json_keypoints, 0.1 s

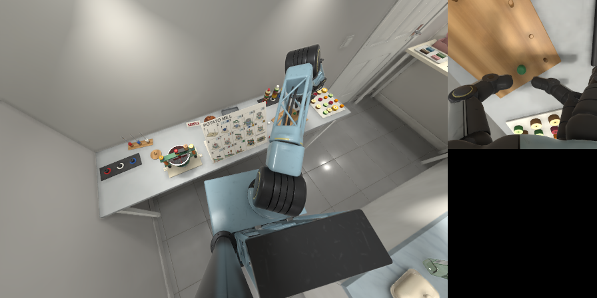R 674 -567 56, 2 0 -100, 98 -20 2, 32, tips 0 -29 158, 30 125 157, 0 26 160, -30 125 156. Base. Camera 2 189 983, 44 -10 -89, -22 -97 0
{"arm": {"points": [670.6, -566.8, 176.4, 648.2, -561.6, 55.8, 698.9, -571.8, 57.0], "thumb": [0.0, -28.8, 157.7], "index": [30.3, 125.0, 156.6], "middle": [0.0, 26.3, 160.3], "ring": [-30.3, 124.8, 156.4]}, "base": [0.0, 0.0, 0.000]}

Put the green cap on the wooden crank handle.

{"arm": {"points": [670.7, -566.9, 161.2, 648.2, -561.7, 40.6, 699.1, -571.9, 41.8], "thumb": [0.0, -28.2, 157.7], "index": [30.3, 124.9, 156.7], "middle": [0.0, 26.2, 160.4], "ring": [-30.3, 123.9, 156.8]}}
